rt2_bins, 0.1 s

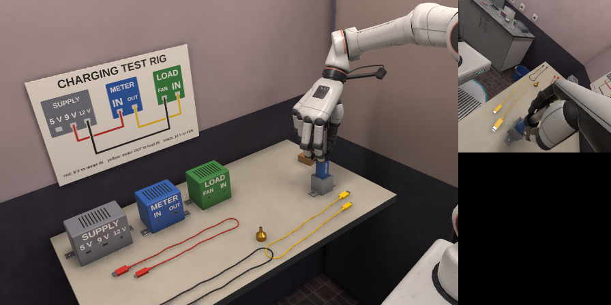R 498 -54 128, -1 0 -100, -3 100 0, 30, tips 21 41 177, 34 91 178, 9 91 178, -14 57 92, -30 56 83. Camera -73 775 689, 66 -57 -48, -68 -73 -8

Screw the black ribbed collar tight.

0 128 128 128 128 129 96 229 128 128 128 128 128 128 128 127 128 128 128 126 128 129 126
